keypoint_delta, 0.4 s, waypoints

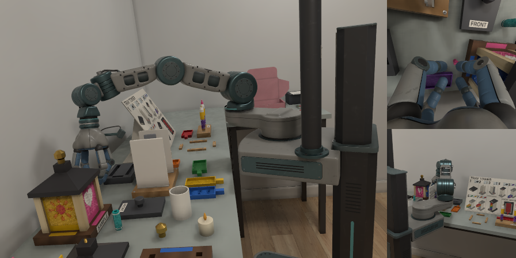R -350 351 856, -2 97 -23, -68 -18 -71, 32, tips 0 -25 157, 25 0 157, 0 26 157, -25 0 157. Base. Camera 431, -3 25 97, 99 11 0

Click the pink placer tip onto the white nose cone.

R499511494495498494506501507t500504498i493500497m500492497r506500497 B500500500
